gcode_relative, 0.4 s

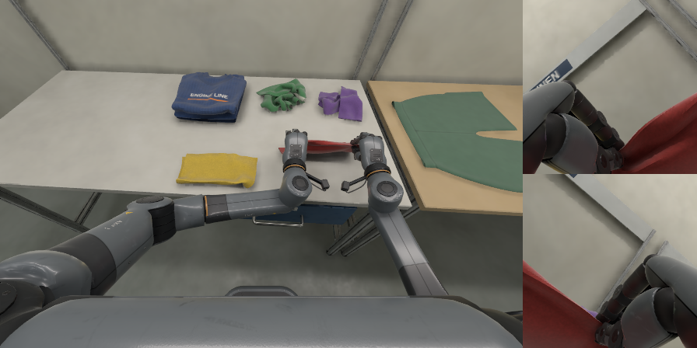R 586 -318 917, 79 -5 -62, 61 -4 79, 1, tips 17 35 123, 24 51 125, 6 54 127, -13 47 121. L 600 -121 919, 79 -5 -61, -61 4 -79, 0, tips 16 -37 123, 24 -50 125, 6 -53 127, -13 -48 121. Base. Head 0 55. Camera 122 0 1402, 57 0 -82, 0 -100 0

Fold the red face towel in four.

T1 G91 G1 X-33.2 Y2.1 Z-16.9 A-0.1 B0.9 C0.0 S0.0
T2 G91 G1 X-33.9 Y2.3 Z-17.9 A0.2 B0.7 C-0.2 S0.0
